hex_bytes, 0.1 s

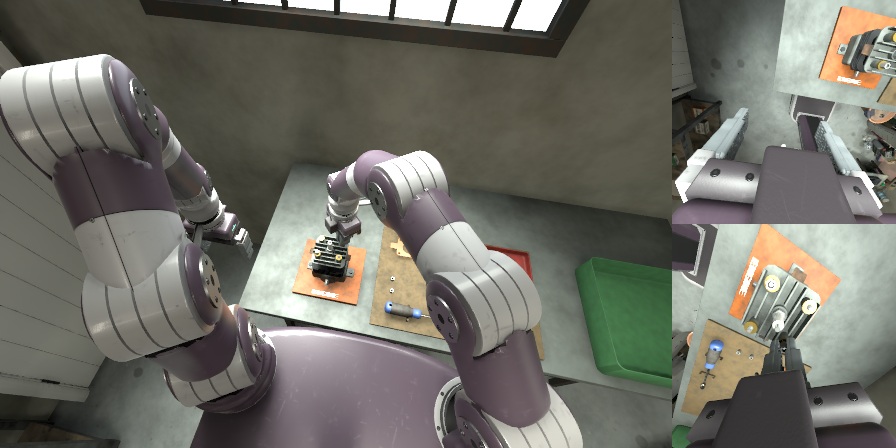R 20 746 442, 1 100 -1, -49 1 87, 9. L -250 632 346, 0 100 0, 98 0 -21, 94. Base. Camera 1721, 0 84 55, 100 0 0

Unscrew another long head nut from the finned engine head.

8008008007FB80753EFFF800800800800800800000800800800
